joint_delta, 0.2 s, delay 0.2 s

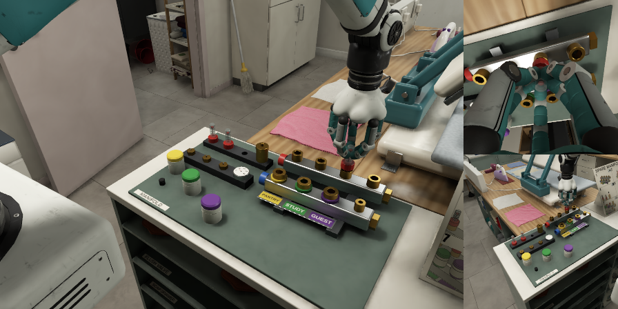R joints 18 56 73 0 52 146, 686 -197 125, 0 0 -100, -96 -29 0, 8, tips 0 -12 145, 11 -4 145, 8 10 145, -8 10 145, -11 -4 145. Torso joints 844. Base. Camera 40 -318 538, 69 46 -56, 53 -85 -3

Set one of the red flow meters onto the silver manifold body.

R499498502500501678502t500499500i501500500m500501500r500501500l499500500 B500500500
